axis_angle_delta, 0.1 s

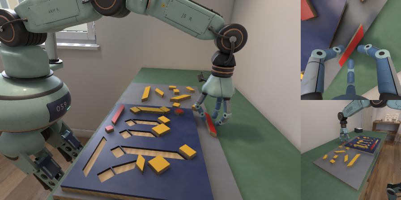R 669 -83 45, 0 0 -100, 100 -2 0, 36, tips 0 -25 147, 23 13 146, -23 13 146. Base. Camera 514 -565 324, -10 90 -43, 99 12 2

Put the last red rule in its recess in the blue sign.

position: 0.0 0.0 -0.5; rotation: -0.04 -1.00 -0.04 0.1; gripper: 3.0; thumb: 0.0 0.4 -0.1; index: -0.4 -0.2 -0.1; middle: 0.4 -0.2 -0.1
